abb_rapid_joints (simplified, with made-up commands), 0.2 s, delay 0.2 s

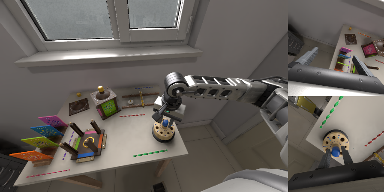R joints 68 53 -77 130 -103 95 -62, 326 -175 89, 0 0 -100, 68 73 0, 33. L joints 69 107 -57 128 -95 60 -152, 392 420 255, 64 1 -77, 2 -100 0, 110. Torso joints 421. Base. Camera 120 -21 473, 71 -18 -68, -25 -97 0
T_ROB_R: MoveAbsJ [68.1,52.5,-77.1,129.7,-103.0,95.0,-62.0], v10, fine, tool0;
T_ROB_R: g_MoveTo 33.5;
T_ROB_L: MoveAbsJ [68.5,107.0,-57.4,127.8,-95.4,59.7,-151.9], v10, fine, tool0;
T_ROB_L: g_MoveTo 110.0;
Set_torso [420.9];
Set_base [0.0,0.0,0.0];

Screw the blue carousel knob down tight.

T_ROB_R: MoveAbsJ [70.9,52.8,-80.1,130.0,-102.4,93.4,-113.9], v60, fine, tool0;
